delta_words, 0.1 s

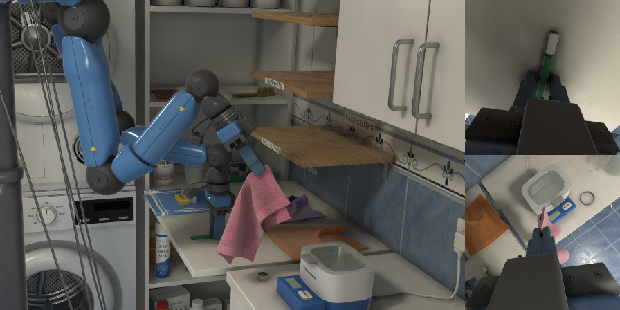R 73 384 1373, 59 80 -10, -16 0 -99, 4. L -22 664 1681, 0 100 1, 32 1 -95, 28. Base. Camera 677, 1 25 97, 100 -3 0

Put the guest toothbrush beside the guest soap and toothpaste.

R right 0 tipaway 0 close 2 L right 0 close 3 B500500500
